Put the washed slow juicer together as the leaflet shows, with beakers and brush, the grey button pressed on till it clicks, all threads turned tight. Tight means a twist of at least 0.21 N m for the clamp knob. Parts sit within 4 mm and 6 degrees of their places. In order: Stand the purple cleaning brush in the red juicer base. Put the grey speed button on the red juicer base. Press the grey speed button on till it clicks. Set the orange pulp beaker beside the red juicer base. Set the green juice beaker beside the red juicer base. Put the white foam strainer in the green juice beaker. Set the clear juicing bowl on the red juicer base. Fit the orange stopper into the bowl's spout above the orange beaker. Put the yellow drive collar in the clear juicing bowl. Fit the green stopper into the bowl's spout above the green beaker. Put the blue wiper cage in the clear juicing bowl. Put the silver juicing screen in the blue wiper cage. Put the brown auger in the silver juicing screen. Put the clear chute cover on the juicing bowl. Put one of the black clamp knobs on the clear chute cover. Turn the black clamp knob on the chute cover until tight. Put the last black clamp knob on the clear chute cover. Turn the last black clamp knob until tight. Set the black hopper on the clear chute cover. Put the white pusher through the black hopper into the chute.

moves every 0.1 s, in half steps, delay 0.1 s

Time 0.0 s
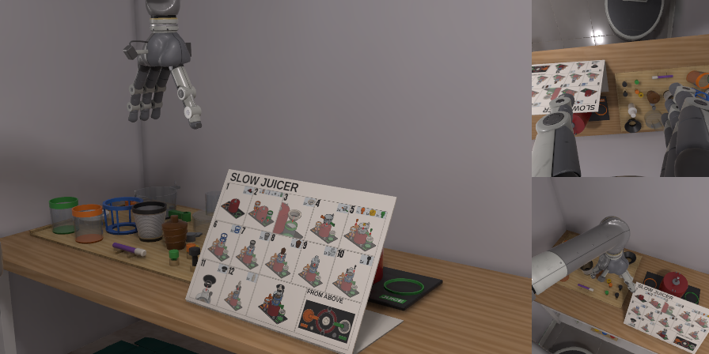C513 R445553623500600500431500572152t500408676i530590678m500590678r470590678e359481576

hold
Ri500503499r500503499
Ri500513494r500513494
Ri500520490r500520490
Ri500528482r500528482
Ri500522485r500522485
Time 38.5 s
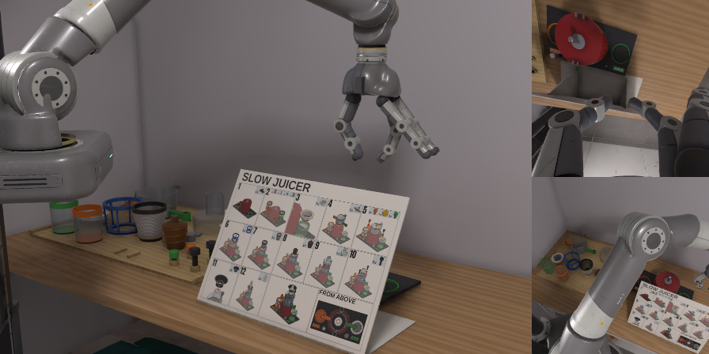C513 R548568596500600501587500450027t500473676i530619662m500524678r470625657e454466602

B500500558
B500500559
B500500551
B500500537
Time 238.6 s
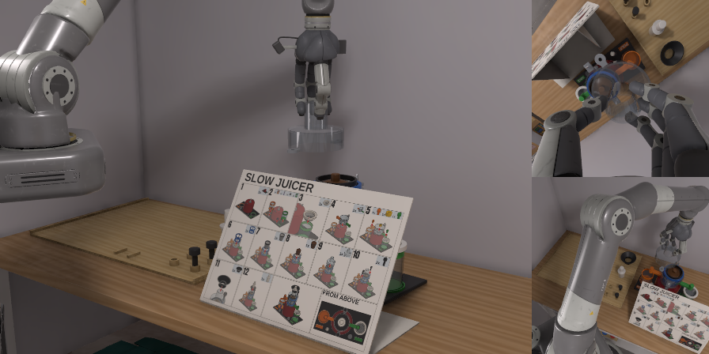C513 R531553642499600502488498599047t500468675i530523677m500538679r470520676e442460609

R534540454
R518548475
R506546491
R500538500
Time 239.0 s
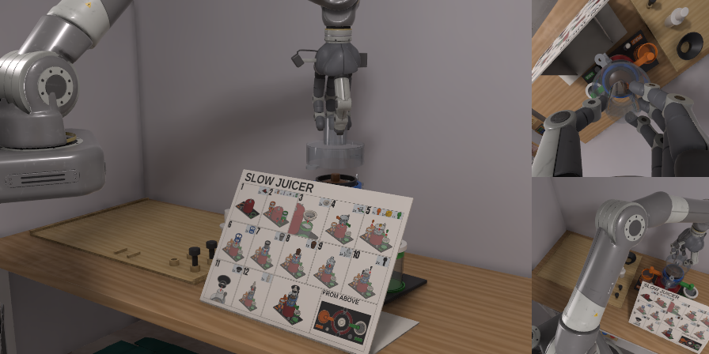C513 R537562633498600502488498599047t500468675i530523677m500538679r470520676e447464609

R498528500
R498516500
hold
R500500500
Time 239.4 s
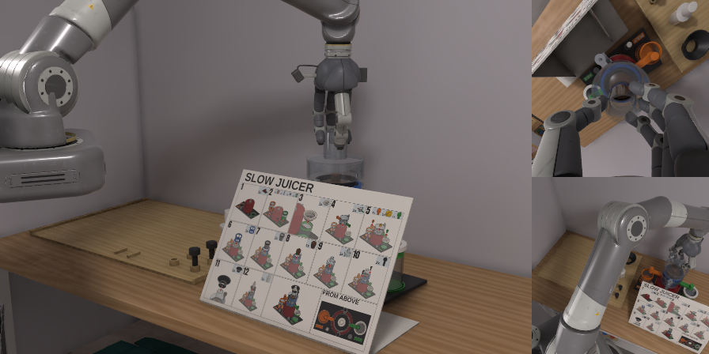C513 R537568633499600501488498599047t500468675i530523677m500538679r470520676e448465610

hold
hold
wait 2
R498502500
R500508500502502500500
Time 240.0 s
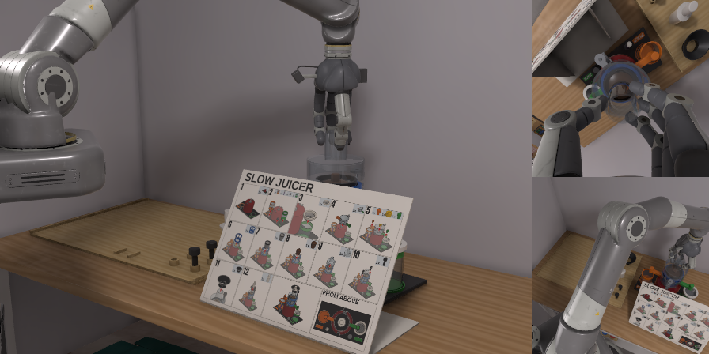C513 R537568633499600501488498599047t500468675i530523677m500538679r470520676e448465610

R500510500
R500508500
R498508500
R498508500
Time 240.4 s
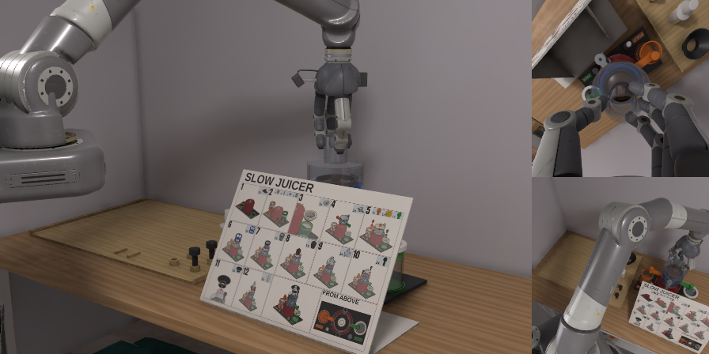C513 R537571634499600502489498599047t500468675i530523677m500538679r470520676e449465610

R500508500
R500508500
R500510500
R500510500
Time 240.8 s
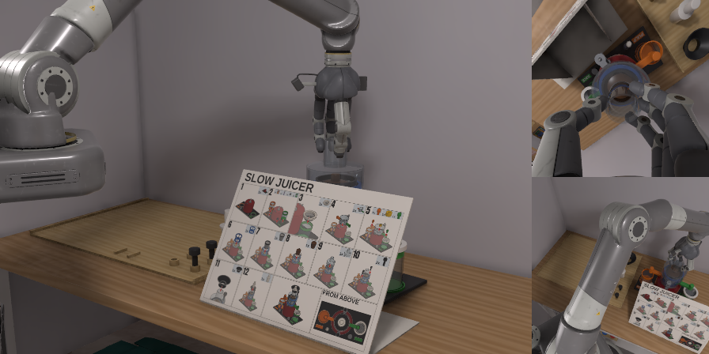C513 R537573634499600502489498599047t500468675i530523677m500538679r470520676e449466610

R500508500
R500508500
hold
hold
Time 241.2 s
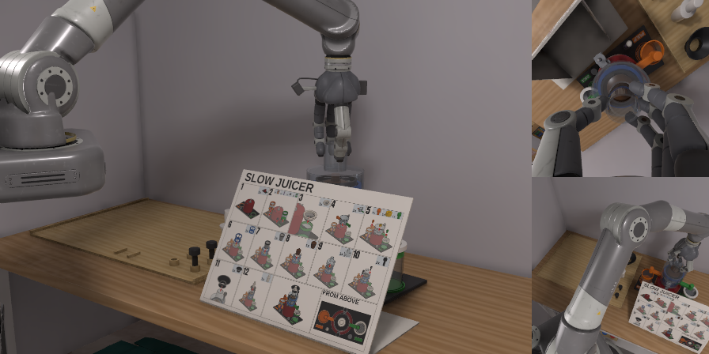C513 R537575634499600502489498599047t500468675i530523677m500538679r470520676e450467611

Rt500522493m500478495r500494499
hold
Rt500518495i500494498m500479495r500495499
Rt500509500i500506503m500488499r500506502
Rt500486507i500544506m500511504r500538508
Rt500456505i500579494m500534503r500584494
R500504500t500445500i500587479m500543500r500592480
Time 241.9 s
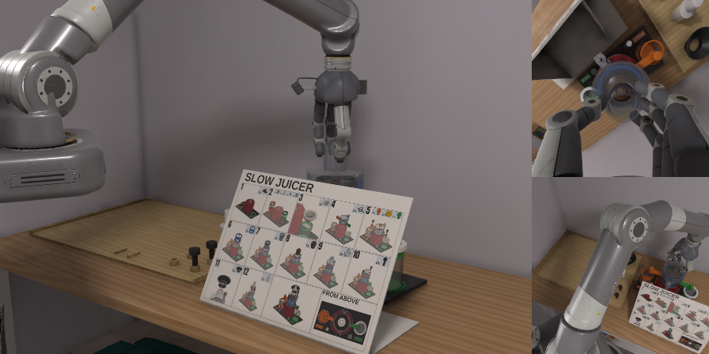C513 R537575634499600502489498599088t500446683i530577681m500558683r470575683e449467610

Rt500452495i500562475m500541496r500558480
Rt500474494r500524486
Rt500487496i500513490r500512491
Rt500492497r500511491
